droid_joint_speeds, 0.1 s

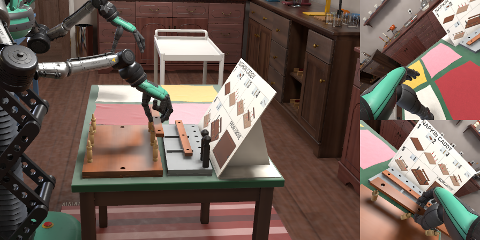R joints 33 51 -47 104 31 -61 45, 498 -233 878, 1 -1 -100, 100 2 1, 18, tips 15 31 124, 23 65 125, 7 64 125, -10 42 56, -22 42 51. L joints 7 34 -1 129 28 -91 21, 417 262 992, 1 0 -100, -100 0 -1, 96, tips 15 12 123, 21 -106 124, 4 -106 125, -13 -107 122, -28 -104 102. Torso joints 324. Base. Camera 385 -1682 1406, 12 93 -34, 99 -12 3

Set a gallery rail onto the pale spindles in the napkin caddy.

[-0.05, 0.00, -0.02, 0.03, -0.06, 0.02, 0.05, 0.96, 0.000, 0.000, 0.000, 0.000, 0.000, 0.000, 0.000, 0.000, 0.000, 0.000, 0.000, 0.000, 0.000, 0.000, 0.000, 0.00, 0.00, 0.00, 0.00, 0.00, 0.00, 0.00, 0.00, 0.000, 0.000, 0.000, 0.000, 0.000, 0.000, 0.000, 0.000, 0.000, 0.000, 0.000, 0.000, 0.000, 0.000, 0.000, 0.000, 0.000, 0.000, 0.00]
